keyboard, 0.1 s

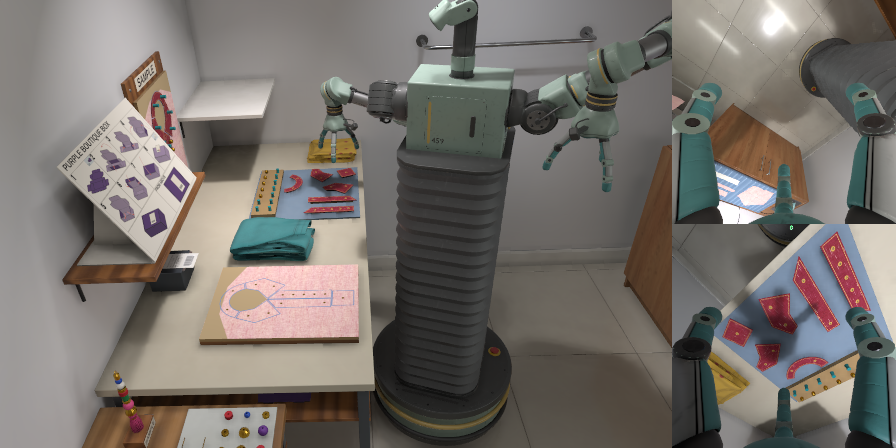R -43 885 1868, 0 100 -1, -93 0 -36, 142, tips 0 -82 147, 71 41 147, -71 41 147. L 539 592 1088, 0 100 0, -94 0 34, 142, tips 0 82 147, 71 -41 147, -71 -41 147. Base. Camera 1073, -3 55 84, 100 5 0

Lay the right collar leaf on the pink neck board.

-
